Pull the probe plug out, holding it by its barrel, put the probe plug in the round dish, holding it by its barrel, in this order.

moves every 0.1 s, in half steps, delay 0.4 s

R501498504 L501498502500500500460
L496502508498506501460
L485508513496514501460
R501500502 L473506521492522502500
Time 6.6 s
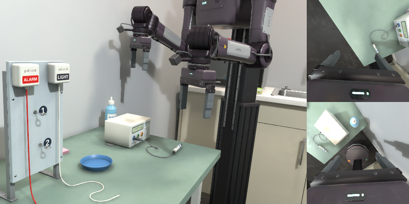C511 R487520538500600500454500589110e544496601 L535544448500600500454500589110e599498509

L465498528489530504460
L458484532489536504460
L456470533489536506461
L452456534490536507500
L451446537490536507500
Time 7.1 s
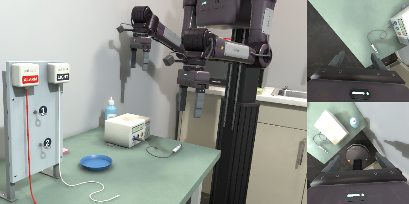C511 R487520538500600500454500589110e544496601 L530545451499600496466503594076e599498510

L451440539490536507500
L451440539492536509500
L451442537492536509500
L451444537492536509500
L453454536493536511500
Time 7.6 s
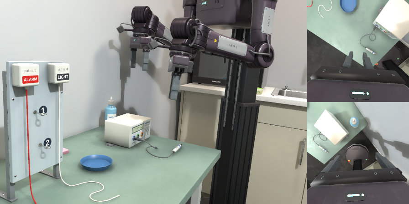C511 R487520538500600500454500589110e544496601 L517535461490599488500512599029e600498509

L455466537495536510500
L462478531495530510500
L471488522496522508500
L486496515497514505500
L496500508
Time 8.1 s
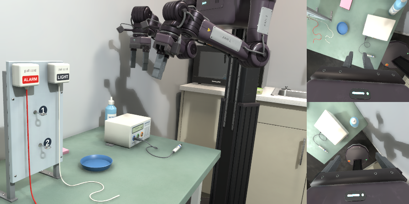C511 R487520538500600500454500589110e544496601 L504521470477596487532521592029e596498510

L501500502
hold
hold
hold
hold
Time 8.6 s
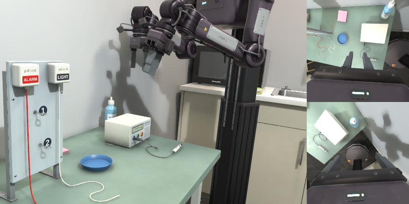C511 R487520538500600500454500589110e544496601 L498519475471595488545525586029e593498514

L503498503
hold
L503498503
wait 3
R501506504e497506499 L501506502e493506498
R501518504e497518499 L501518502e493518498
R501530502e497532497 L501530502e493532498
R501540502e497540497 L501540502e496540499
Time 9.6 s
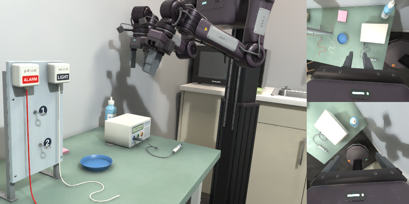C511 R487520538500600500454500589110e544496601 L499519475471595488544525586029e593498514

R503550501e498542501 L503548501e496542501
R503550501e498542501 L503548503e498540501
R503542501e497540499 L503542503e496540499
R501538502e497540497 L501538502e494540500
R501538502e497540497 L501538502e494540500
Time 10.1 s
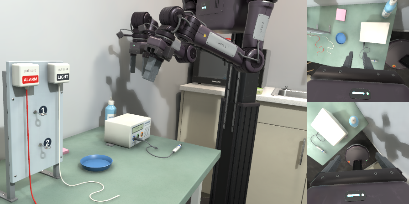C511 R487527538500600500454500589110e544502601 L498526475471595488544525586029e593504514

R501538502e497540499 L501538502e495540497
R501538502e497540499 L503538501e495540497
R501538504e499540498 L503538501e496540499
R501538504e499540498 L503538503e496540499
R503538501e497540499 L501538504e496540499
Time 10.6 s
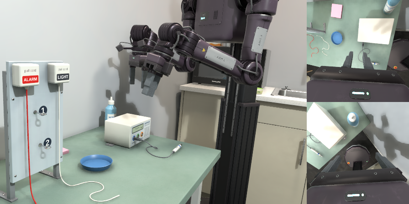C511 R487540538500600500454500589110e544514602 L499538475471595488544525586029e594516514

R503542501e497540499 L501540502e494540500
R501540502e499540496 L501540502e493540498
R501538502e499540496 L501538502e495540497
R501530502e496538495 L503530501e492540496
R503520501e496532495 L503518501e492532494
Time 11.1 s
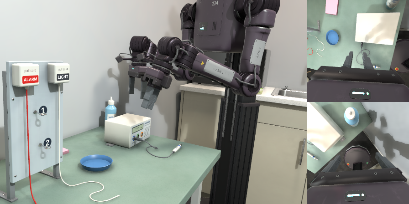C511 R487551538500600500454500589110e544525602 L499549475471595488544525586029e594527514

Le492516496
L501500502
hold
hold
hold
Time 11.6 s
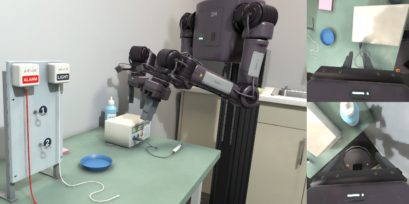C511 R487560538500600500455500589110e544536601 L499559475471595488544525586029e593538514

L495516504
R501500502 L489534506
L483550507502502499500
L480558509
L481554506
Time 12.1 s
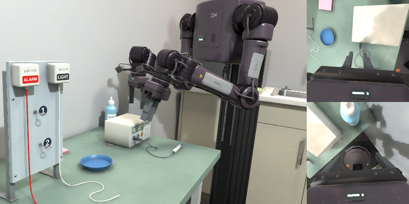C511 R487560538500600500454500589110e544536601 L499559475471595488544525586029e593538514

L486544502
L491532499
L496522499
hold
hold
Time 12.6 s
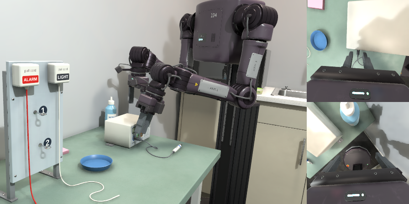C511 R487560538500600500454500589110e544536601 L494572476471595489545524586029e592538516

hold
L501500502500500500470
hold
hold
hold
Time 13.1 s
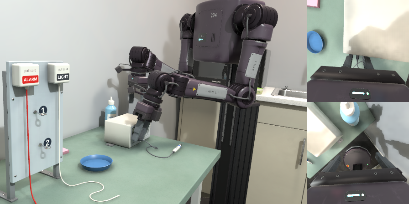C511 R487560538500600500454500589110e544536601 L492577476471595489545524586029e591538517

L503498501
hold
hold
hold
L504498501
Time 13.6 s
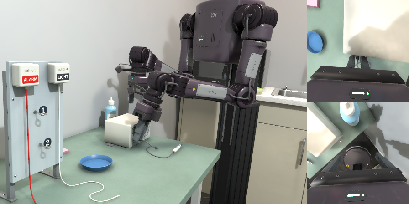C511 R487560538500600500454500589110e544536601 L492578476471595489545524586009e591538517

L508498498
L513498496
L519498494
L520498491
L522498491
R501498502 L517498493
R499500503 L513498496
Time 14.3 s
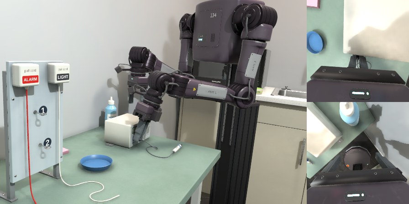C511 R487560538500600500455500589110e544536601 L492578475470595489545524586008e591538518

L508500498
hold
L503498501
hold
hold
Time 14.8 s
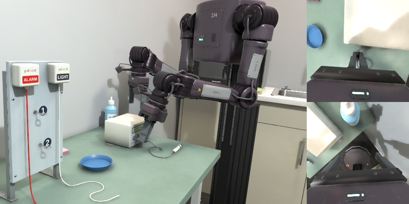C511 R487560538500600500454500589110e544536601 L497577473471595489545524586008e594538519

L489492487502492499500
L474488471504484501500
L460484454506476500500
L450484442509472501500
L446482435509470501500
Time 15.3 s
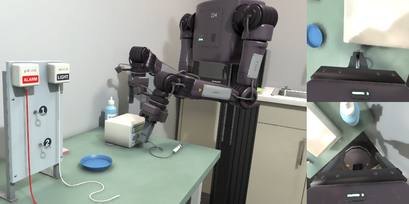C511 R487560538500600500454500589110e544536601 L498578473471595489545524586008e594538519

L446486437509470501500
L446488437507470502500
L446492437508468504500
L449496439508466506500
L450500442508466506500
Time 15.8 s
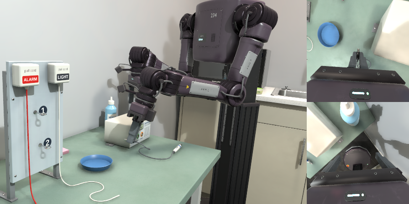C511 R487560538500600500454500589110e544536601 L486574460473596490525517595008e578535511

L457504451508466506500
L466508460508464506500e446446475
L476514472506464506500
L482520483506468506500
L491526490504476505500
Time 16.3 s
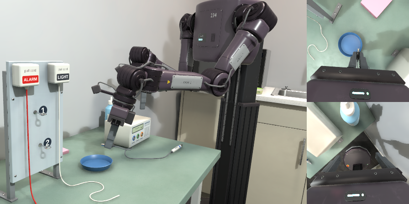C511 R487560538500600500454500589110e544536601 L471573442474596490494508599008e559523500

L496526495503486503500
L500522500
L501514502
L503506503
L503500503
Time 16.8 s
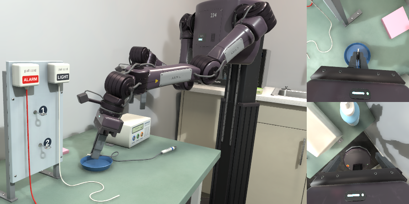C511 R487560538500600500454500589110e544536601 L464579435472595489464500593008e549513496

hold
hold
hold
hold
hold
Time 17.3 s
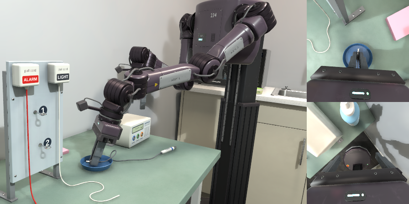C511 R487560538500600500454500589110e544536601 L463583434472595489462499593008e548511495

L505496503
hold
hold
hold
L501496502498500501517
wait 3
L503498503
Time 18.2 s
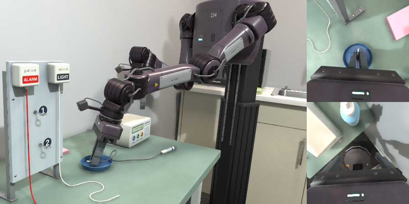C511 R487560538500600500454500589110e544536601 L463583434472595489462500593008e548512495

hold
L503494503
L503484503
L503472503
L506452505
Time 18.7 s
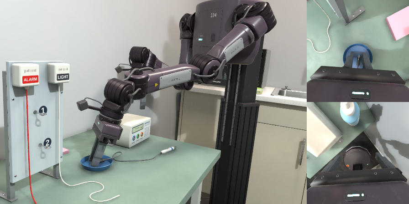C511 R487560538500600500454500589110e544536601 L463583434472595488462500593025e549512495

L510432505
L513424508
L516426510
L515436508
L513452507
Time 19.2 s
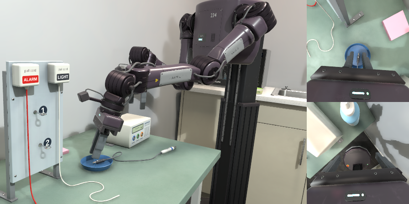C511 R487560538500600500454500589110e544536601 L464575434471595488462500593025e549513497

L508474504
L504490501
hold
hold
hold
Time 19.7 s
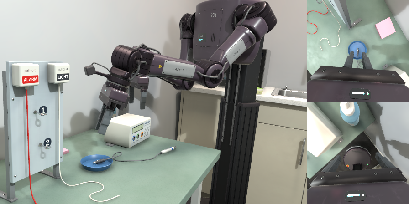C511 R487560538500600500454500589110e544536601 L467559436471595488462500593025e553517497

hold
hold
hold
hold
hold
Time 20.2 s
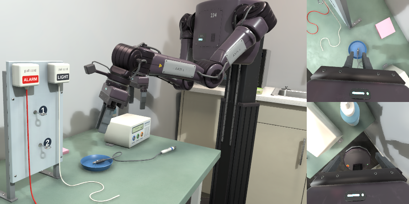C511 R487560538500600500454500589110e544536601 L467558436472595488462500593025e553517497

hold
hold
hold
hold
hold
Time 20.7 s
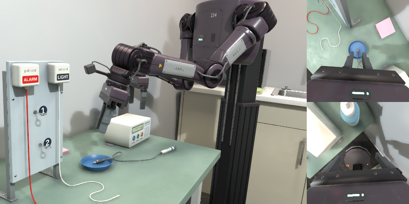C511 R487560538500600500454500589110e544536601 L467558436472595488462500593025e553517497

done
